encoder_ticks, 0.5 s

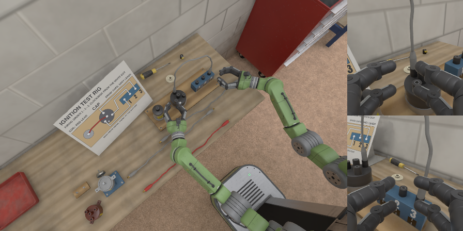R joints 13 -7 52 59 79 -60 36, 710 -159 144, 83 53 -18, 55 -82 13, 23, tips 18 -20 146, 18 19 146, -18 19 147, -18 -20 146. L joints 9 -7 61 47 77 -52 33, 732 138 150, 85 -50 -17, -53 -84 -13, 23, tips 18 20 147, 18 -20 147, -18 -19 146, -18 20 147. Torso joints 643. Base. Camera 436 348 1099, 26 -18 -95, -62 -78 -2
2191,1972,2644,2715,2951,1368,2461,23,18,-20,146,18,19,146,-18,19,147,-18,-20,146,2147,1969,2737,2588,2923,1457,2426,23,18,20,147,18,-20,147,-18,-19,146,-18,20,147,643,0,0,2048

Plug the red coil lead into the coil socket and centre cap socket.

2159,1904,2776,2745,2840,1097,2617,23,18,-20,146,18,19,147,-18,20,147,-18,-20,146,2295,1991,2830,2543,2954,1039,2512,23,18,20,147,18,-20,147,-18,-19,146,-18,20,146,643,0,0,2048
